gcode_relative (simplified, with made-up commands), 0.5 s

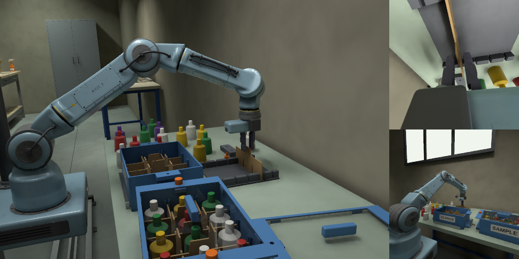R 697 -99 85, 0 -1 -100, -100 0 0, 16. Base. Camera 253 -996 401, 27 93 -25, 95 -29 -4

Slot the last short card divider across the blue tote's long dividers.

G91 G1 X-5.5 Y-0.2 Z-21.1
